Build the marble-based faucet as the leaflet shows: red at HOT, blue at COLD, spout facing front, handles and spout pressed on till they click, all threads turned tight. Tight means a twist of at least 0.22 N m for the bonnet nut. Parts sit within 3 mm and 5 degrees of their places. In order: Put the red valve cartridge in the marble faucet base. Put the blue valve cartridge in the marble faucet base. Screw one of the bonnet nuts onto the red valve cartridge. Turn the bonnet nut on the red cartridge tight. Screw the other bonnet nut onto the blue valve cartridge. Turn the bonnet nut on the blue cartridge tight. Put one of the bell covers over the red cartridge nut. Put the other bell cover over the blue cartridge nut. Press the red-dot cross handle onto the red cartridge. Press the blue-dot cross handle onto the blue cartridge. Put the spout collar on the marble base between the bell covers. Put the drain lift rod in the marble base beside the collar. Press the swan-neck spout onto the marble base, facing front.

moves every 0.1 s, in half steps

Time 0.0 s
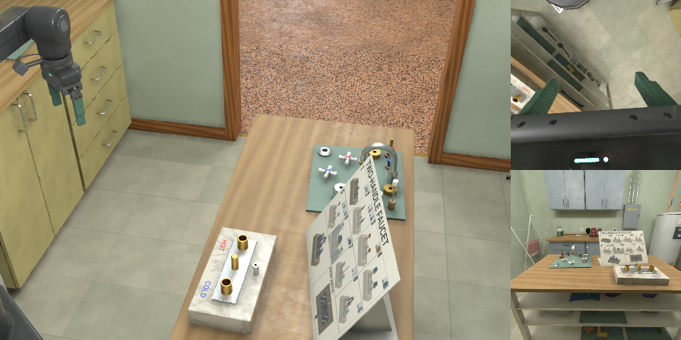C537 R384702574500600500433500574110e350631490

R504502500
B501501499
B503504497
B506509493
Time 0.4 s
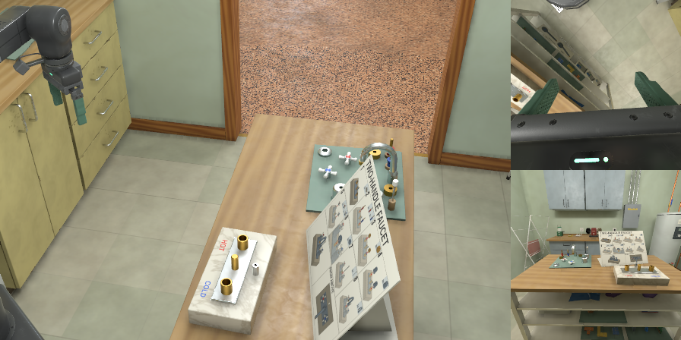C537 R385702575500600500434500575110e350631491

B510514489
B513518486
B516522483
B519526480
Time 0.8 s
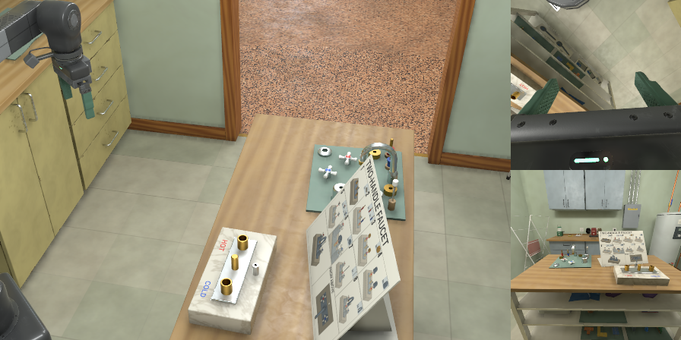C537 R389702583500600500437500578110e350631500

B522529477
B525533474
B528537471
B531540468
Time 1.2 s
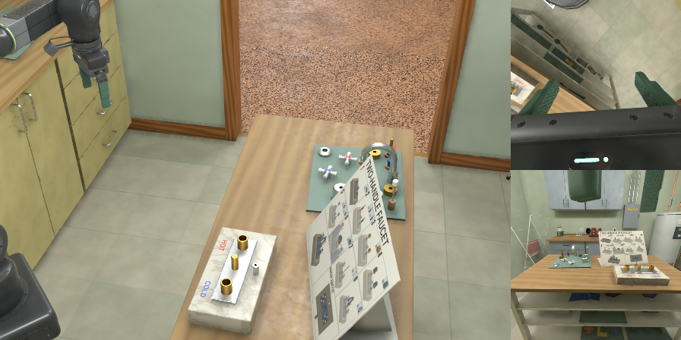C537 R398702597500600500444500583110e352631516

B533543466
B535546465
B537548461
R494500501 B540549458
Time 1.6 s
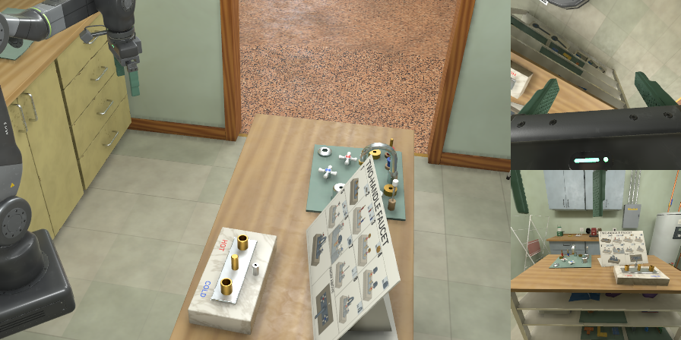C537 R415703614499600500454499589110e357631539

B541552458
B541554457
B542555456
B544556455
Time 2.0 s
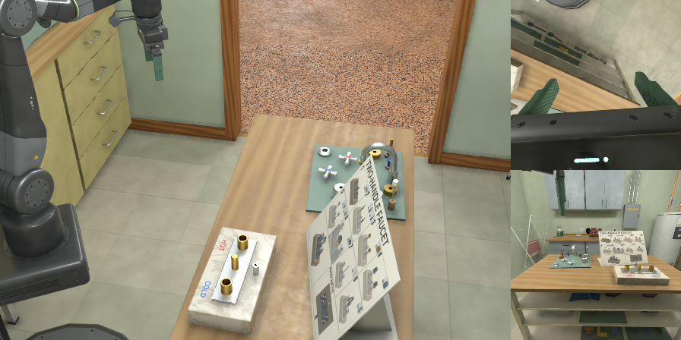C537 R431702633500600500466500594110e365630565

B545557454
B545558454
B544558454
B544557454
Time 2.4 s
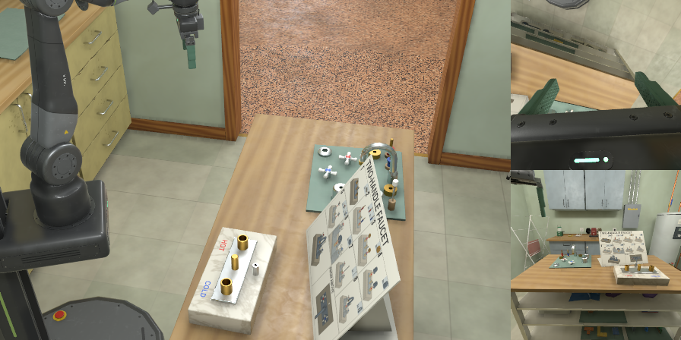C537 R454702650500600500480500598110e379630592

B544556454
B544555455
B543555456
B541553458
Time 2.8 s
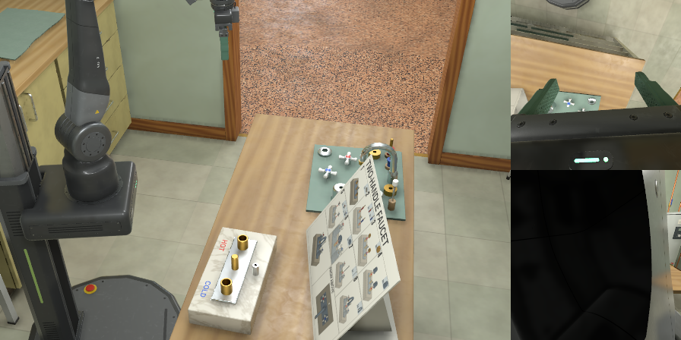C537 R478702663500600500494500600110e395630615

B540551459
B538549460
B536547462
B534545465
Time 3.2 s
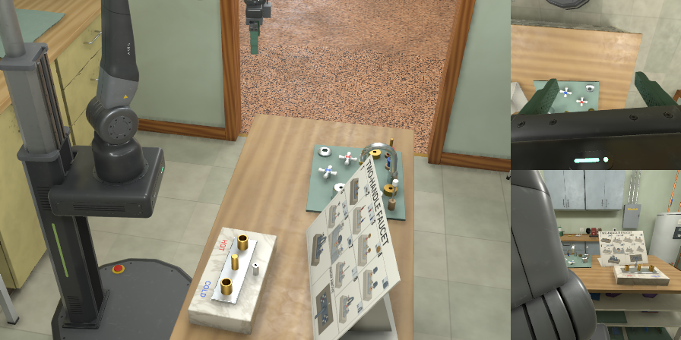C537 R500702671500600500506500600110e413630634

B532542467
B529538469
B526535472
B524532475
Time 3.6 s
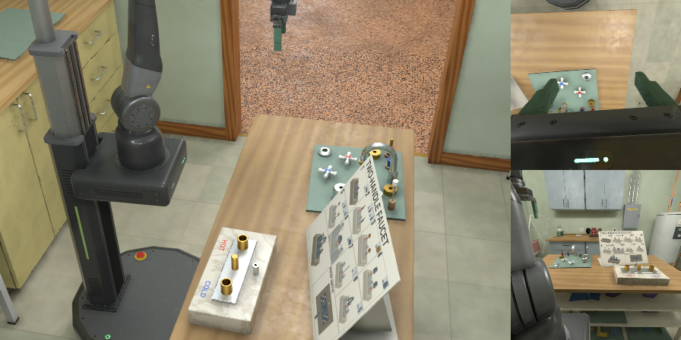C537 R518702675500600500515500599110e428630648

B521528478
B518524481
B514520485
B511515488
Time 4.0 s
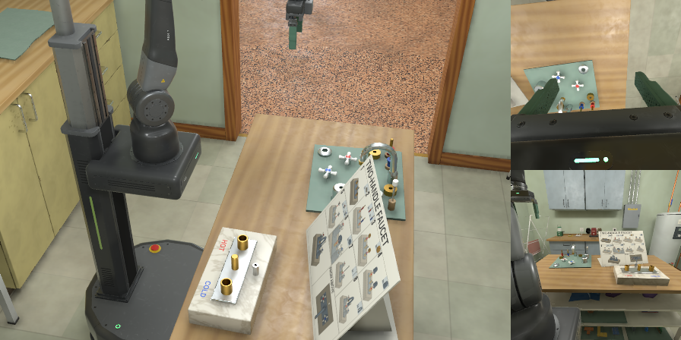C537 R528702677500600500521500598110e438630655

B508511491
B505507494
hold
hold
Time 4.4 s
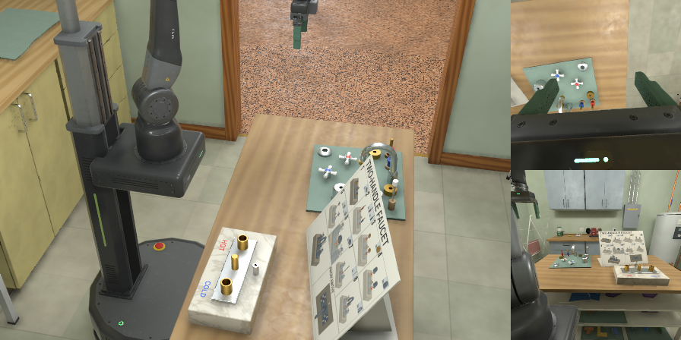C537 R531702678500600500522500598110e441630657

hold
R510508495
R525520489500500500460
R544536482500500500460
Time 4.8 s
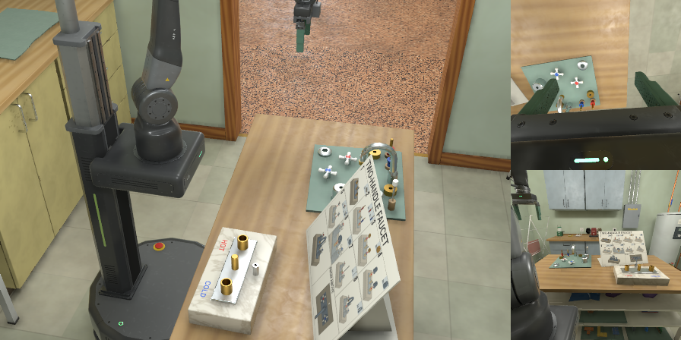C537 R533704677500600500522500598110e444631658

R560550475500500500460
R576564470
R587572466501500498460
R592576463501500498460
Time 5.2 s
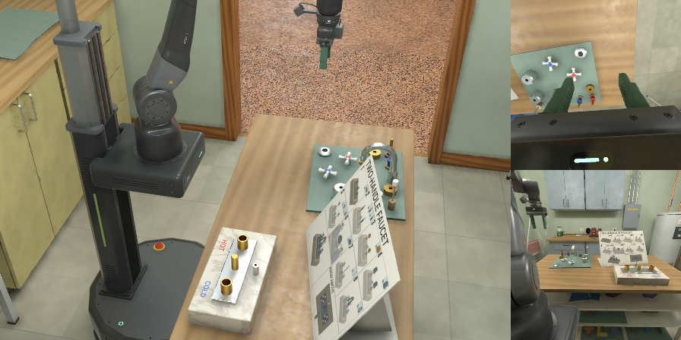C537 R552720669499600501522500598054e461636661

R592574463498500499462
R592574463498500499500
R592576465
R591576464
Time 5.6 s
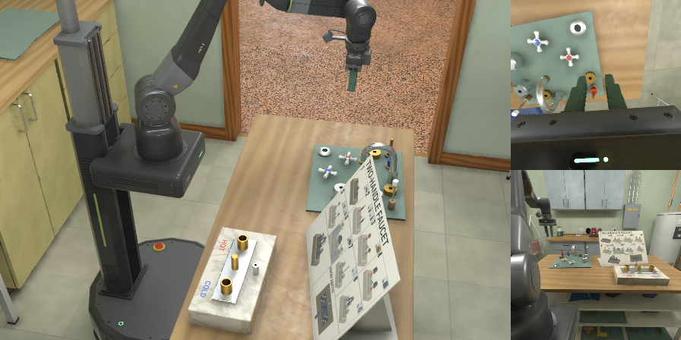C537 R571735662499600500522500598026e483648661

R591574464
R591574464
R591576464
R587578466
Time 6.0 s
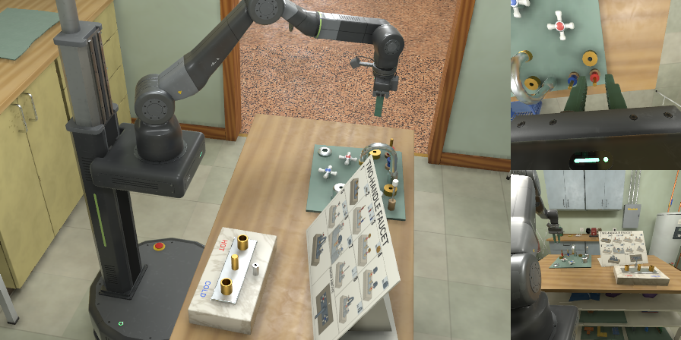C537 R593754654499600500522500598026e503665660

R576576470
R551566480
R525552489
R507526495
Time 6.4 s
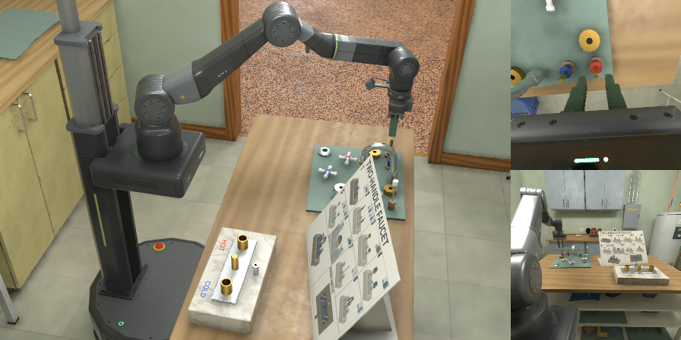C537 R603768650499600500522500598026e515681658

hold
hold
hold
hold
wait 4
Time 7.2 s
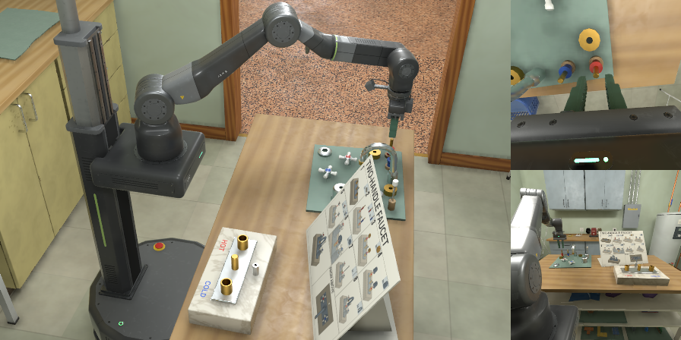C537 R603768650500600500522500598026e515682658

R498514499
R501532498
R501544498
R498544499
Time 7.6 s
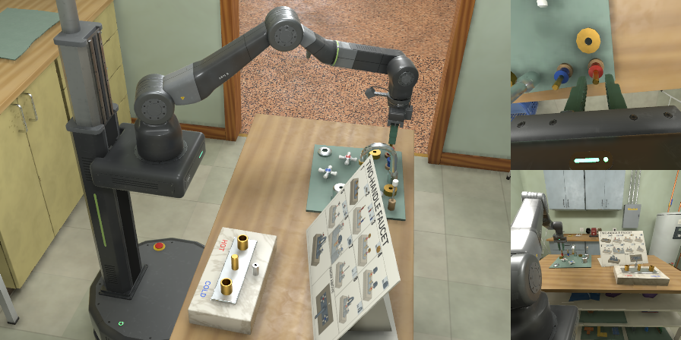C537 R604775650500600500522500598026e517685658

R496538499
R496526499
R497512500
hold
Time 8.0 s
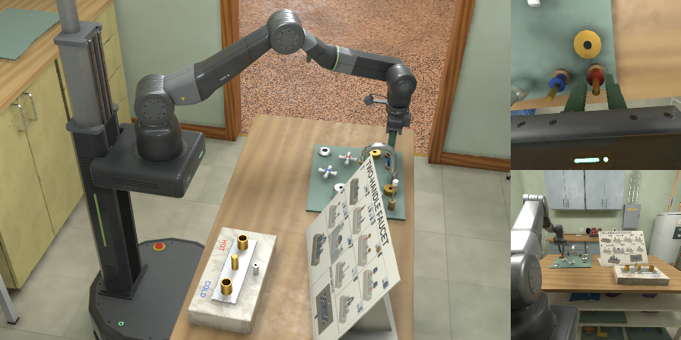C537 R604781650500600500522500598026e518687658

hold
R498500499500500500474
hold
hold
hold
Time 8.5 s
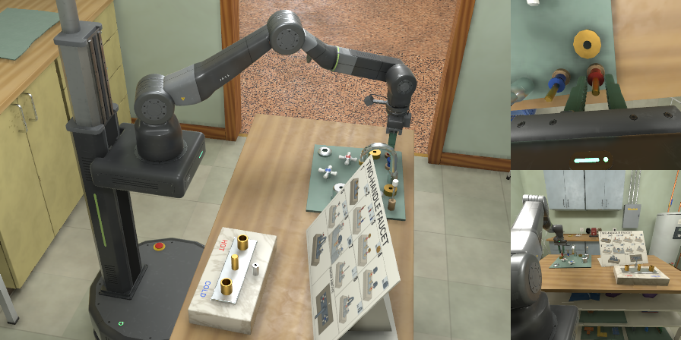C537 R604781650500600500522500598022e518687658

hold
hold
hold
hold
R498482499
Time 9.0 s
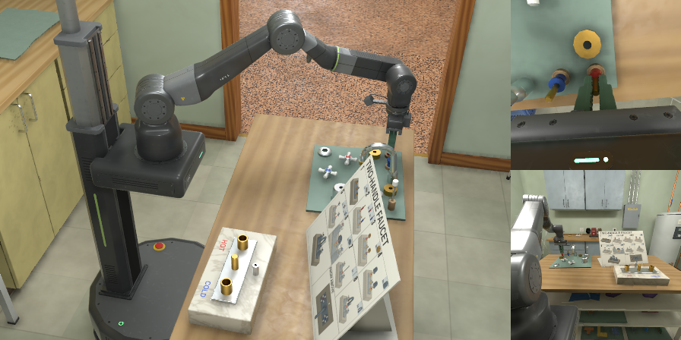C537 R604781650500600500522500598008e518687658

R496466499
R491452498
R483448496
R448450487
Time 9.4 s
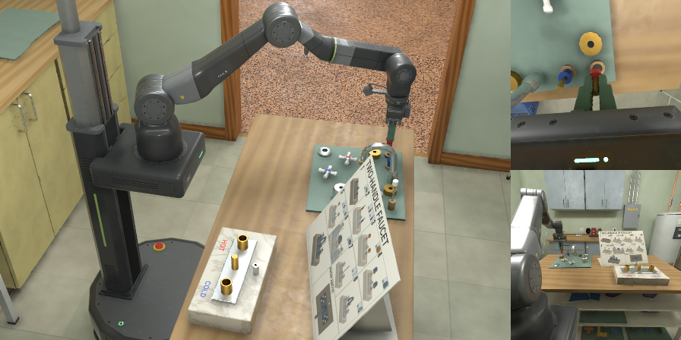C537 R601771649500600500522500598008e515682658

R412456477
R390464469
R384476464
R388484450
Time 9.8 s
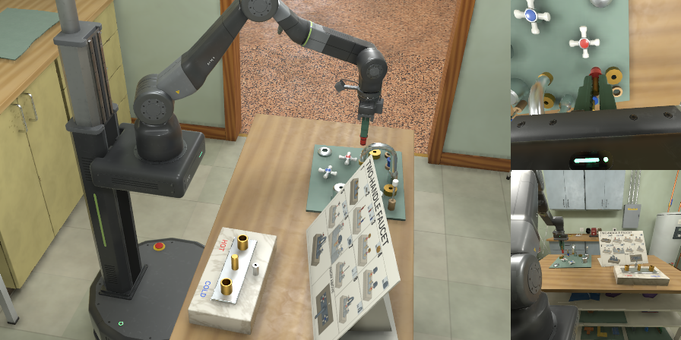C537 R577765642501600500522500598008e499661654

R394484434
R400484423
R406484415
R413486411
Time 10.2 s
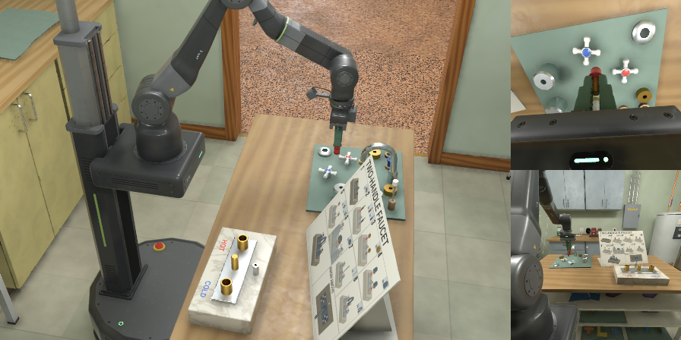C537 R556761625500600500522500598008e485649647

R417486406
R420484403
R424484401
R425486400
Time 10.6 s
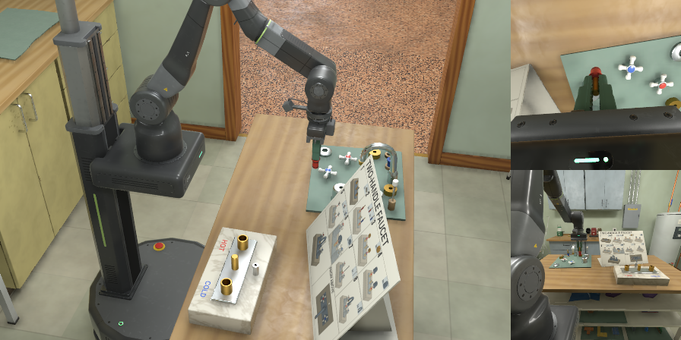C537 R538759603500600500522499598008e475643637

R425486400
R427486401
R427486401
R426484398
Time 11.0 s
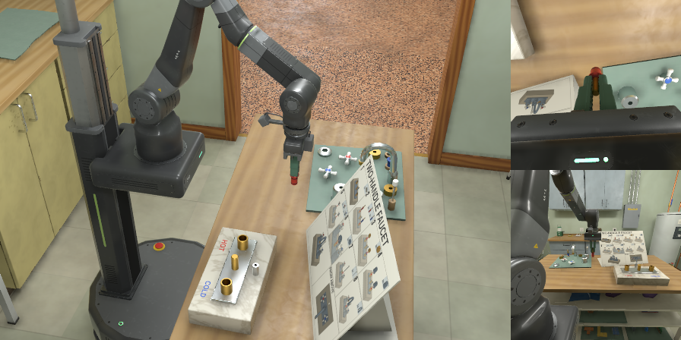C537 R522756581500600501522499598008e466640629

R425484400
R425486400
R426486398
R426486398
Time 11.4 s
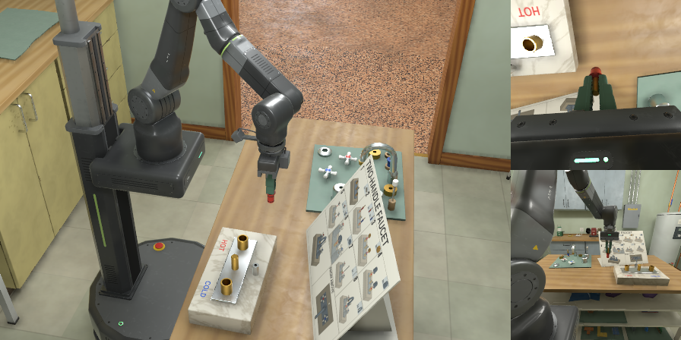C537 R505753559500600501522499598008e460640620

R427488401
R428492405
R433498412
R454516437
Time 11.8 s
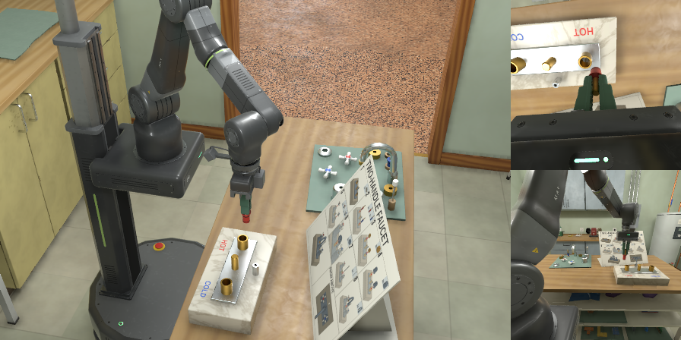C537 R490752539500600501522499598008e456642609

R476530467
R491520489
R497506500500500500500
hold
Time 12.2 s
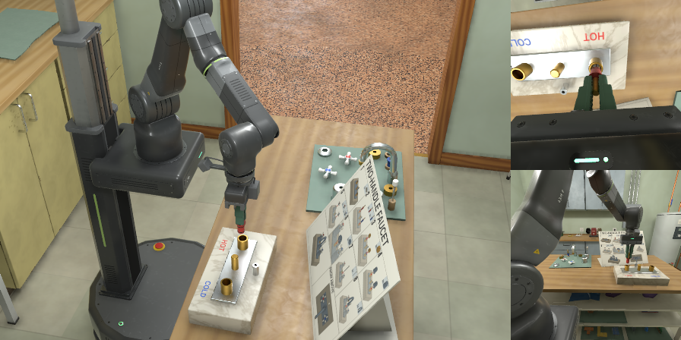C537 R488756536500600500522500598008e456644605

hold
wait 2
R499498504
R500498506
hold
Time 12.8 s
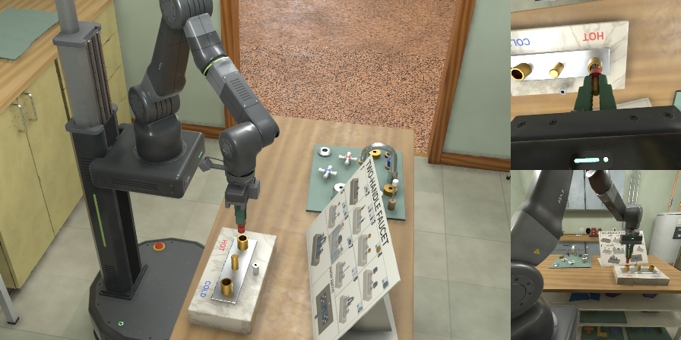C537 R489756536500600501522499598008e456644605

hold
hold
R500510500
R501522498
R501530498
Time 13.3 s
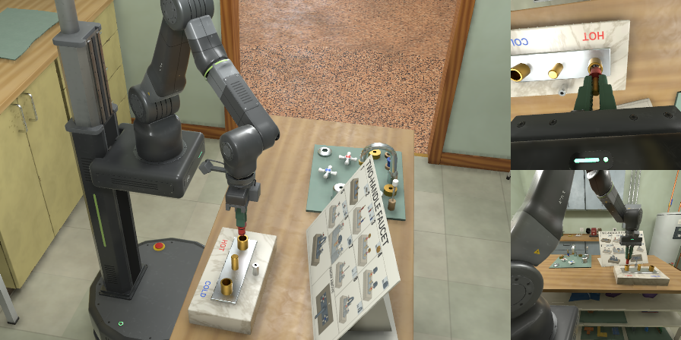C537 R489759536500600501522499598008e458645604

R500532500
R500530503
R499528504
R497526503
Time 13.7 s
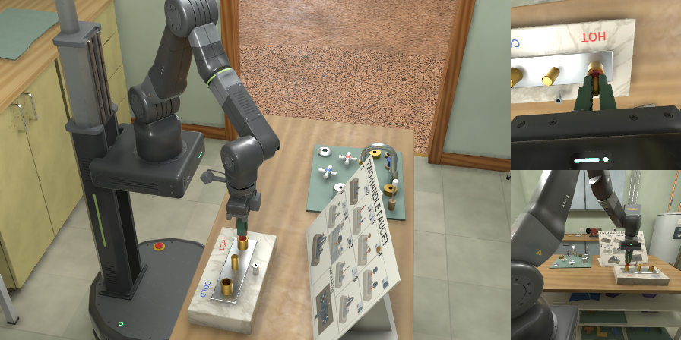C537 R489766536500600501522499598008e460648600

R499520502
R499510502
hold
hold
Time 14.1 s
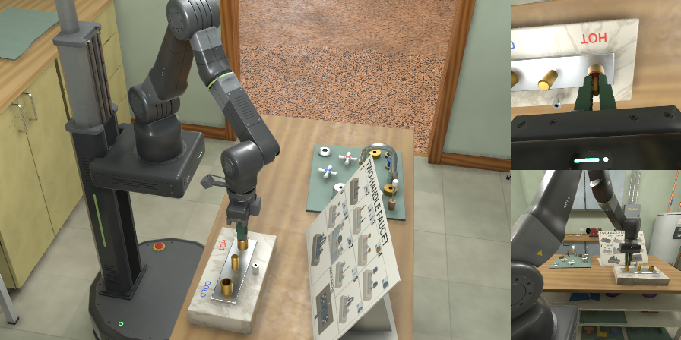C537 R489769536500600500522500598008e461649599

R497500503500500500514
hold
hold
hold
hold
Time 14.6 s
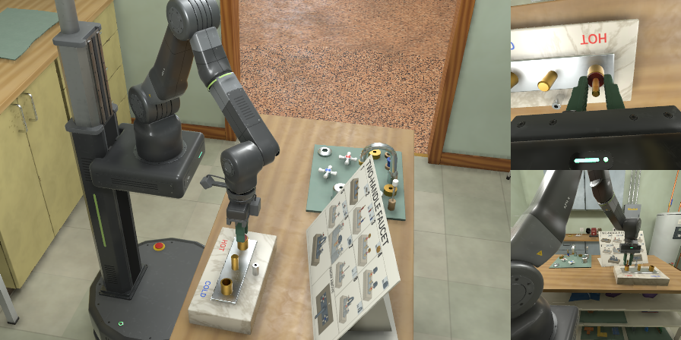C537 R489769536500600500522500598022e461649599

hold
R500490503
R500476503
R502454504
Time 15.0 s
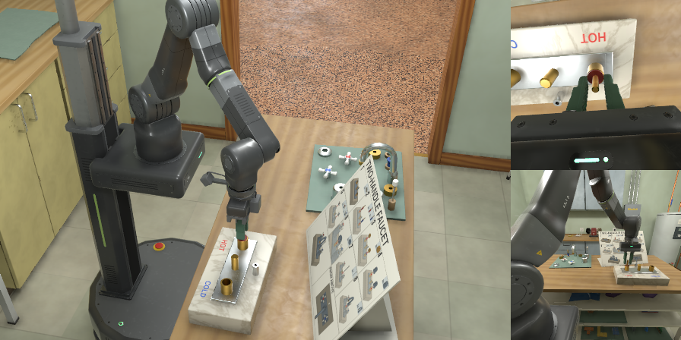C537 R489766536500600500522500598022e460648600

R503430505
R519416521500498500504
R545414543500494500500
R569432564500490500500
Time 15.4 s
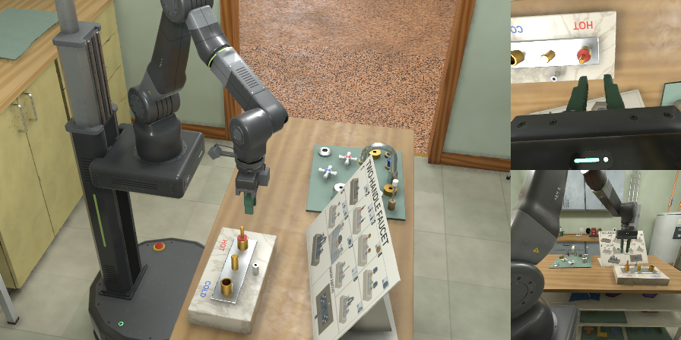C537 R496748542500600500519500598026e457642609

R586462578500488500500
R595488586500486500500
R595500589500484500500
R595504589500482500500
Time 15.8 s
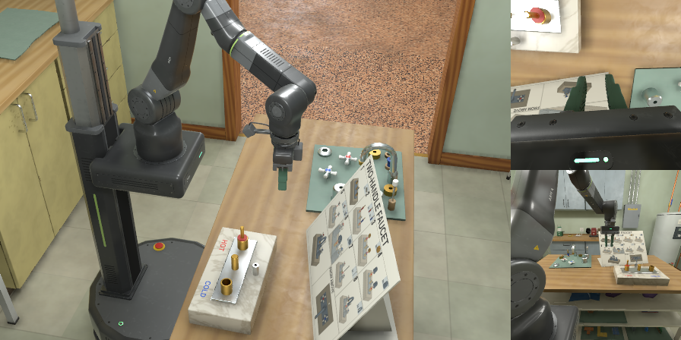C537 R517746561499600500508500600026e462641619

R595504589501480498500
R595506589501480498500
R594506587501480498500
R594506587501478498500
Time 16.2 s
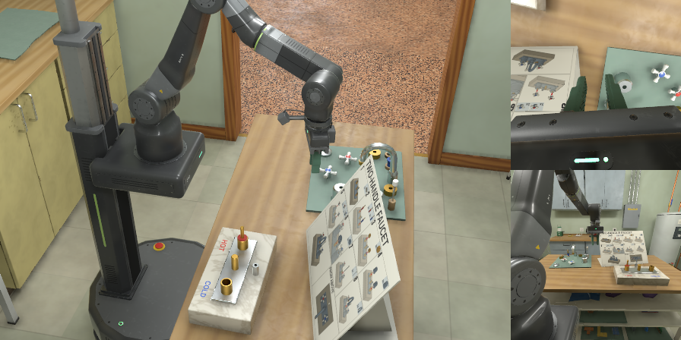C537 R539747580500600500492500600026e472643626

R595506586501478498500
R595504586501478498500
R594504587501478498500
R594504587498480499500
